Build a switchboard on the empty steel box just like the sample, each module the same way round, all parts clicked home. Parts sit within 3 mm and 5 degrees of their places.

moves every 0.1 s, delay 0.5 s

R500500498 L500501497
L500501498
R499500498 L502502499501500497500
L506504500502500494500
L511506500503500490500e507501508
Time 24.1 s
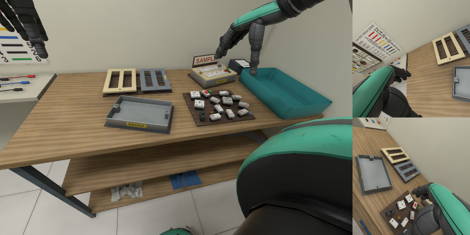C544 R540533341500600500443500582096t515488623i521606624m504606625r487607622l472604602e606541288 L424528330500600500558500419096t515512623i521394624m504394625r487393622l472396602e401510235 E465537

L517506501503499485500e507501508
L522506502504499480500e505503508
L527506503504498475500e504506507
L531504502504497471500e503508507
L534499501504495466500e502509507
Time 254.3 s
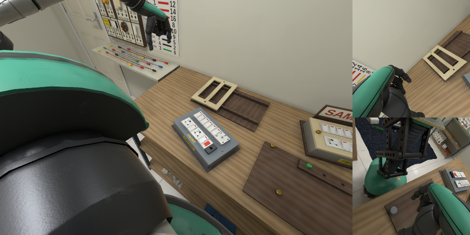C549 R612601240516599497404516522046t515504625i515587626m506544575r490540566l479539559e597556160 L479557389501600499428500430043t515494622i515415621m506456574r490460566l479461560e401515310 E547547

R507495484502521500500t499500500i500498500l500500501 L525529504501480495500t500495499i501506498m500500499r500500499l500500499
R506495484502521500500t500501500i499504500m500500501r500500501l500500501 L525522505501480495500t500500499i500502500m501500500r499500500
R506495484502520501500t500502500i500502500 L526518506501480495500t500498500i500504499
R506495484502520501500i500501500 L526516506501480496500t501489497i502511496m500500498r500499498l500499498
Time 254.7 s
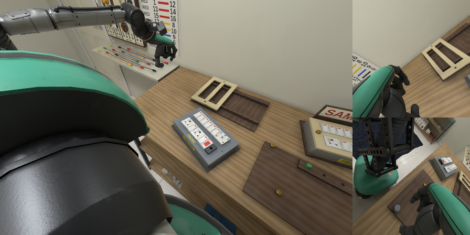C549 R615600236514599495412514546033t515514625i515580626m506544575r490540566l479539559e595551152 L485575390503600499439501421027t516483607i516425608m506456574r490460566l479461560e403516313 E547547

R506495483502521500500 L526515506501479496500t501499500i500499500m500500501r500499500l500500501
R506495483502521500500 L525513505501479496500t500502501r500500501l500500501
R506495484502520500500 L525512505501480495500
R505496484502520501500 L525511505501480495500
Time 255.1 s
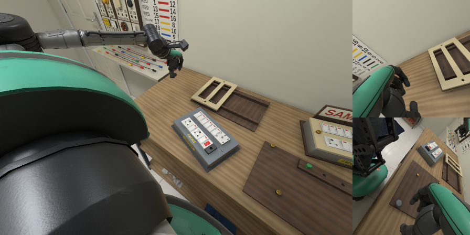C549 R618597230512599494430513570029t515515624i515575625m506544574r490541566l479539560e591541142 L496588392510600501462505408021t516478606i517430607m506456574r490460566l479461559e408525320 E547547

R505495484502520501500 L526512505501480496500
R506495484502520500500 L526512505501480496500
R506495484502520500500 L526512504501481496500e551528509
R506495485502521500500 L525512504501481496500
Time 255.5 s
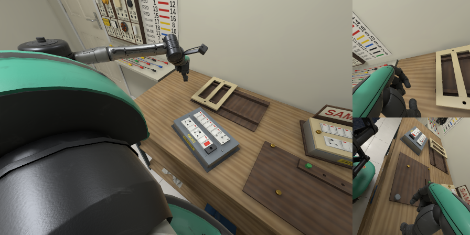C549 R621595224509599493453510588028t515517624i515577625m506544575r490540566l479539560e586527135 L507594395515599505490506401017t517475606i517431607m507456574r490460565l478461560e418539327 E547547

R505495485502521500500 L526512505501481496500
R505495484502520500500 L526512505500480495500
R506495484502520500500 L526512504501480495500
R506495484501520500500 L525512504501480496500
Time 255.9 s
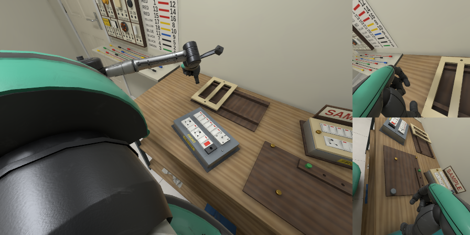C549 R624593218506600493480508598028t515517624i515577625m506544575r490540566l479539560e580515132 L518599398519598510518507402021t516478607i517429607m507456575r490460566l478461560e432553332 E547547

R506495484501520501500 L525513504501481496500
R506495484502520501500e500487507 L525513504500481496500
R506495484502520500500e500484509 L523515503500482496500
R506495483501521500500e502475518 L517519501501486497500
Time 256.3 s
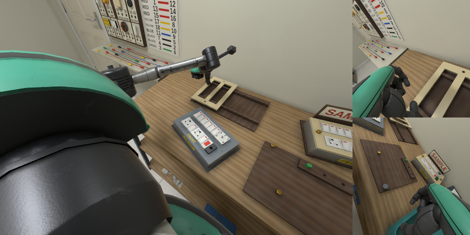C549 R628590212504600495514504599028t515517624i515577625m506544575r490540566l479539560e572504130 L531604401521596517548505412021t516478607i517429607m507456575r490460566l478461560e454562333 E547547

R506495484501521500500e504468527 L510524499501490498500
R505495486501518500500e507469531 L504523499
R504496488501515500500e508474530 L499518499500498499500
R503497490501512500500e510481526 L497510498
